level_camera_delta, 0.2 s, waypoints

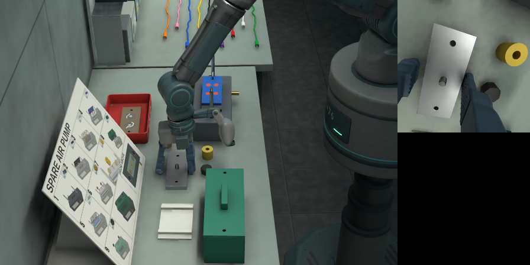R -54 1132 1342, 9 100 0, 100 -9 -1, 68. Camera 1146, -1 60 80, 100 2 0

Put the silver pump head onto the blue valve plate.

R498500500500500500500
